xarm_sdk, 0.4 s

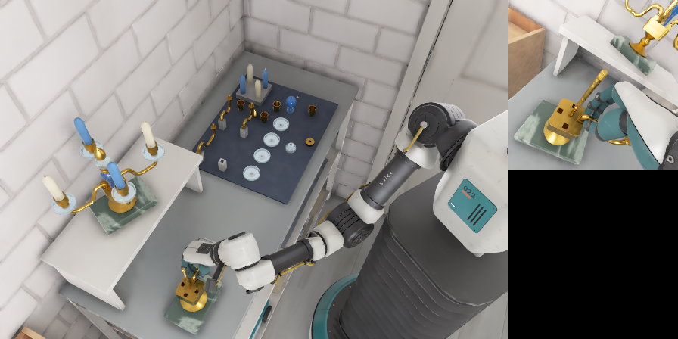R 605 -306 142, 18 0 -98, 52 -85 9, 5, tips 16 37 125, 25 57 125, 7 57 125, -10 43 56, -22 42 51. Base. Camera 697 174 1272, -29 -50 -82, -86 51 -1
arm.set_servo_cartesian([604.5, -306.2, 142.1, 174.6, -8.8, 32.2])
arm.set_gripper_position(42)
arm.move_thumb(16.3, 37.2, 124.5)
arm.move_index(24.6, 57.2, 125.2)
arm.move_middle(6.8, 56.7, 124.8)
arm.move_ring(-10.3, 42.9, 55.5)
arm.move_little(-22.2, 41.6, 50.5)
base.move(0.0, 0.0, 0.0)

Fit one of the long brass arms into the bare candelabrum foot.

arm.set_servo_cartesian([604.5, -305.9, 141.8, 174.6, -8.7, 32.2])
arm.set_gripper_position(184)
arm.move_thumb(16.1, 27.4, 124.7)
arm.move_index(24.6, 67.6, 125.5)
arm.move_middle(7.3, 67.2, 125.0)
arm.move_ring(-10.3, 41.9, 57.5)
arm.move_little(-22.2, 40.6, 51.5)
base.move(0.1, 0.0, 0.0)
